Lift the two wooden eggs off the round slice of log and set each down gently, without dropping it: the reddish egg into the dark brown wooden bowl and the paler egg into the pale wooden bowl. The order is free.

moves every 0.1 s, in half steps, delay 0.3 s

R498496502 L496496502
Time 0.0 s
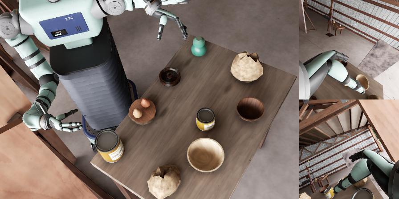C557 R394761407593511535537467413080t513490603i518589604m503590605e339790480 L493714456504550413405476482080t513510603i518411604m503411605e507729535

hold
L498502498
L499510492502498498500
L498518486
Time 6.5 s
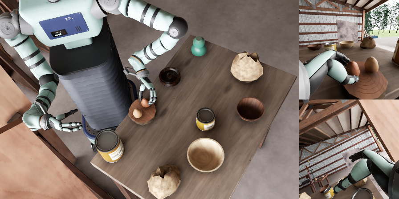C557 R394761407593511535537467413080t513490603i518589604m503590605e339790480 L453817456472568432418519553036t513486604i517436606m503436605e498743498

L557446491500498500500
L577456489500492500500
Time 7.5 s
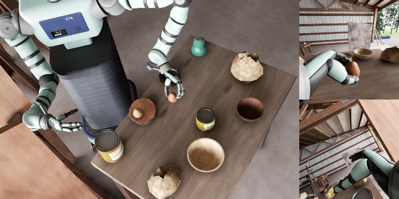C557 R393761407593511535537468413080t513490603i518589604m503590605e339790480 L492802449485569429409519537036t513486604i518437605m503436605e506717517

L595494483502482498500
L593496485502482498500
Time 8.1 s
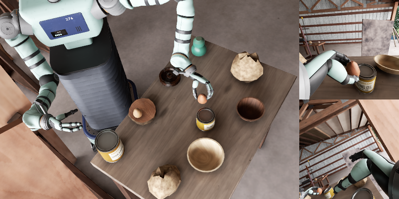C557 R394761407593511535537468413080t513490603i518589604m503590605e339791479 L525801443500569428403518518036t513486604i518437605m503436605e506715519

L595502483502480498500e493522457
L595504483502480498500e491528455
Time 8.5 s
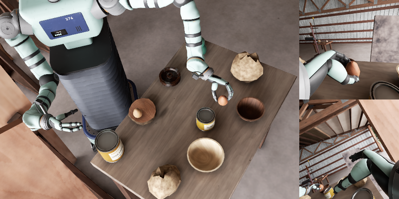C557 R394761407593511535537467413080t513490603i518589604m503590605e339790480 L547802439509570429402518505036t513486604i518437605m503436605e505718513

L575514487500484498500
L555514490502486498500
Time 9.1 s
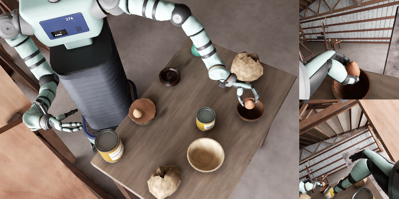C557 R394761407593511535537468413080t513490603i518589604m503590605e339790480 L572807435521571432402518489036t513486604i518437605m503436605e501732501

hold
hold
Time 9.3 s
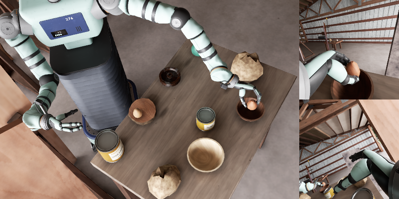C557 R394761407593511535537468413080t513490603i518589604m503590605e339791480 L572808435521571433402519489036t513486604i518437605m503436605e501733500

L496496500
hold
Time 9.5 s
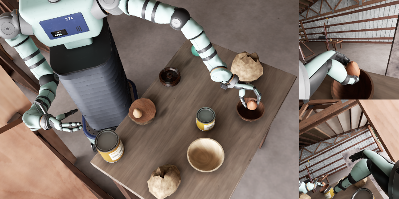C557 R393761407593511535537467413080t513490603i518589604m503590605e339790480 L572808435521571433402518488036t513486604i518437605m503436605e501733500

L496506500
L496526500
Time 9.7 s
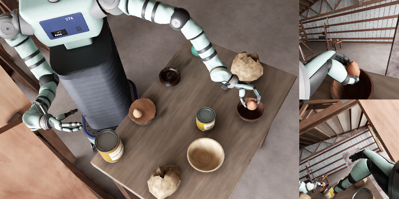C557 R394761407593511535537468413080t513490603i518589604m503590605e339790480 L572808435522571433402518488036t513486604i518437605m503436605e501733500

L498540500
L498542500
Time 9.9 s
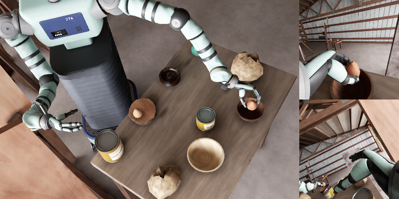C557 R394761407593511535537467413080t513490603i518589604m503590605e339790480 L572809435521571433402518488036t513486604i518437605m503436605e500734499

L498536500t502485498i499508499m501505499
L496526502
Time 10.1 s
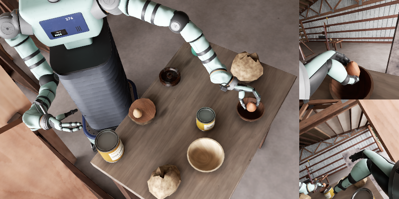C557 R393761407593511535537468413080t513490603i518589604m503590605e339790480 L572814435521571433402518488036t513486604i518437605m503436605e499739498

L496516502
L496508502
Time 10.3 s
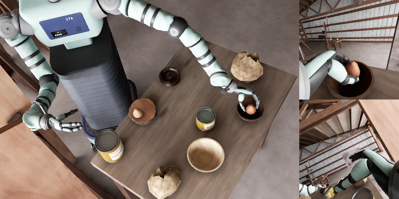C557 R394761407593511535537468413080t513490603i518589604m503590605e339790480 L572819434521571433402518489036t513486604i518437605m503436605e497745497

L496502502t500493499i500505499m500503499
L496500502t499500500i500501500m500501500
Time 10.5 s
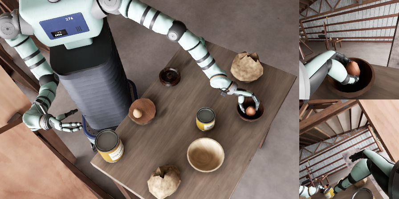C557 R394761407593511535537468413080t513490603i518589604m503590605e339790480 L572821434521571433402518488036t514486605i518436605m504436605e496749497

L496498502t500501500i500499500m500499500
Lt500502500i500498500m500498500
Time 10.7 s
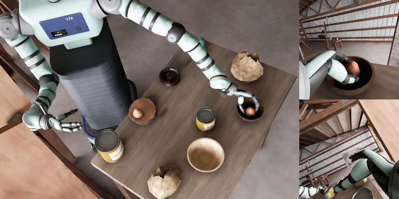C557 R393761407593511535537467413080t513490603i518589604m503590605e339790480 L572822434521571433402518488037t514486605i518436605m504436605e495750497

Lt500502500i500498500m500497500
Lt500503500i500497500m500497500
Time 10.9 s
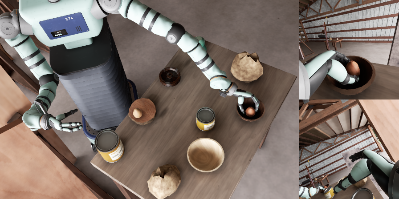C557 R393761407593511535537467413080t513490603i518589604m503590605e339790480 L572822434522571433402519488039t514487605i518435605m504436605e495750497

Lt500504500i500496500m500497500
Li500497500
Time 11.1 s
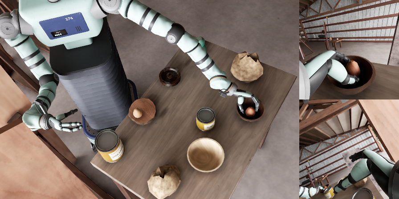C557 R394761407593511535537468413080t513490603i518589604m503590605e339790480 L572822434521571433402518488041t514488605i518434605m504434605e495751497

Lt499501500
L496492502m500499500
L496492504
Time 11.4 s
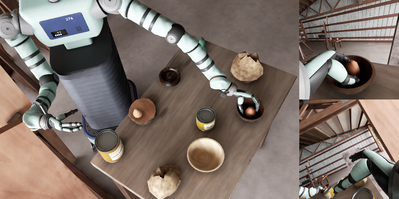C557 R394761407593511535537468413080t513490603i518589604m503590605e339790480 L572822434521571433402518488047t514491605i518431605m503432605e495751497

L496492504
hold
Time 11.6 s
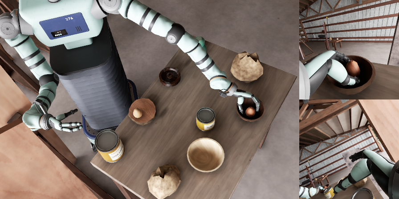C557 R393761407593511535537467413080t513490603i518589604m503590605e339790480 L572822434522571433402519488047t513491605i518431605m503431605e495750497

hold
L494472503t500501500i500499500m500498500
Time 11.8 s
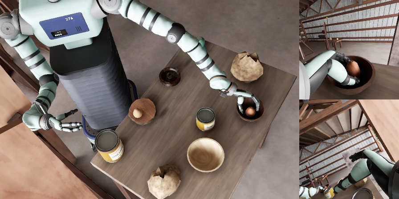C557 R394761407593511535537467413080t513490603i518589604m503590605e339790480 L572822435522571433402518488047t513491605i518431605m503431605e495750497

L488450503
L469436508500502500500
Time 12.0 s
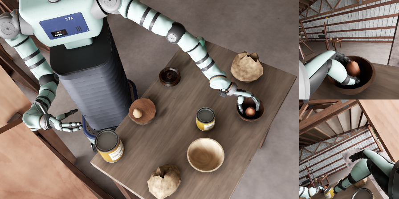C557 R394761407593511535537467413080t513490603i518589604m503590605e339790480 L572822435522571433402518488047t513491605i518431605m503431605e495749497

L445434512t500503500i500497500m500497500
L421442515t500504500i500495500m500496500
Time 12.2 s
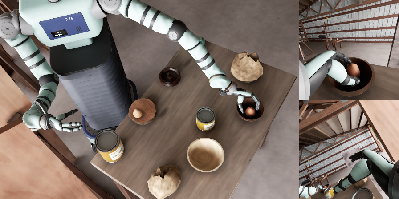C557 R394761407593511535537468413080t513490603i518589604m503590605e339790480 L571817435522571433402519488049t513491605i518430605m503430605e498742498

L405456517
L400468520498512500500
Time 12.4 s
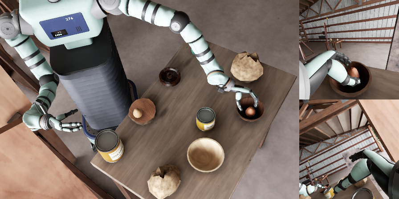C557 R394761407593511535537467413080t513490603i518589604m503590605e339790480 L566810436522571433402519488050t513492605i518429605m503429605e501731501

L398476520498522500500
L398482520498526502500
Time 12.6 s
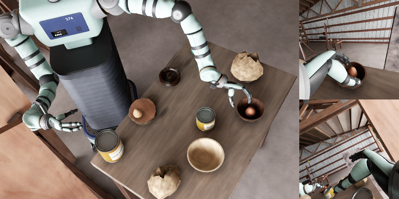C557 R393761407593511535537467413080t513490603i518589604m503590605e339790480 L553805438521571432402519489056t513495605i518426605m503426605e503723505

L397484518498530502500
L397486518496532502500
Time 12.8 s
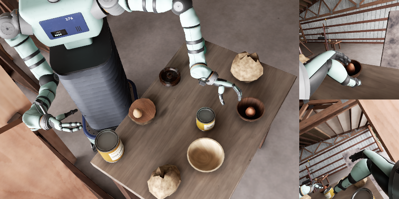C557 R393761407593511535537467413080t513490603i518589604m503590605e339790480 L545803440517570431402519495057t513495605i518425605m503426605e505719511

L395488518496530502500
L395492518498530500500
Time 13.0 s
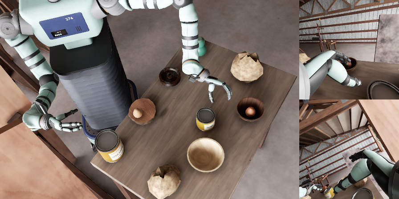C557 R394761407593511535537467413080t513490603i518589604m503590605e339790480 L534802441509570429402519506057t513495605i518425605m503425605e505716515

L397494518498530500500
L398496520496530502500e500496504
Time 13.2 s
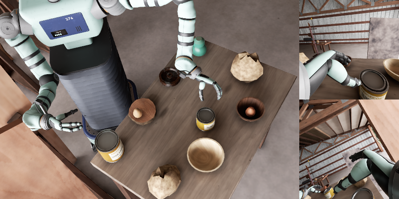C557 R394761407593511535537467413080t513490603i518589604m503590605e339790480 L522801443501569428403518516057t513495605i518425605m503425605e506715518

L396496520496532502500
L395498518498532502500
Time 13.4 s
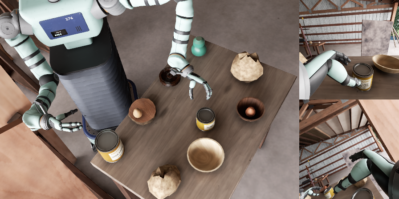C557 R393761407593511535537467413080t513490603i518589604m503590605e339790480 L511801445494569428405519526057t513495605i518425605m503425605e506715520

L397500518498530500500
L395502516498530500500
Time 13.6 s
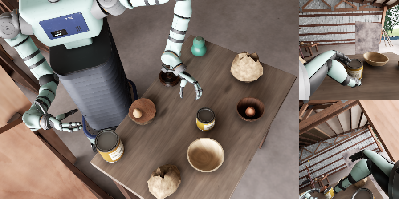C557 R394761407593511535537467413080t513490603i518589604m503590605e339790480 L500800447485568428409519536057t513495605i518425605m503425605e506715520

L395504516498530502500
L395506516496530502500
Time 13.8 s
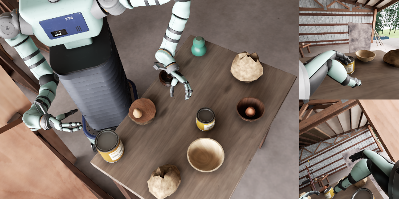C557 R393761407593511535537467413080t513490603i518589604m503590605e339790480 L489800449478568430413519546057t513495605i518425605m503425605e506716519

L397508514496530500500e493530459
L407510511498528500500e491530457
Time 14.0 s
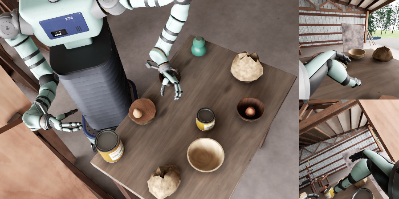C557 R394761407593511535537468413080t513490603i518589604m503590605e339790480 L477801450470567432418519555057t513495605i518425605m503425605e506718517

L421514509498524502500e489530457
L440518505498518502500e490530465
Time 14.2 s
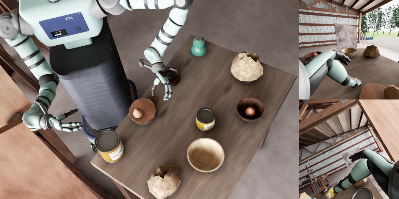C557 R394761407593511535537467413080t513490603i518589604m503590605e339790480 L466802452463566435425520563057t513495605i518425605m503425605e505722513

L460516501500514500500
L478510503500508500500
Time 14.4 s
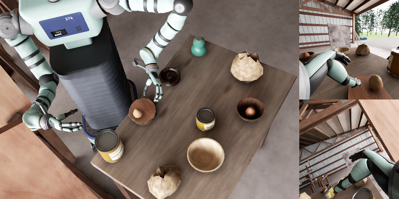C557 R393761407593511535537468413080t513490603i518589604m503590605e339790480 L457804452457566438431520569057t513495605i518425605m503425605e504725508

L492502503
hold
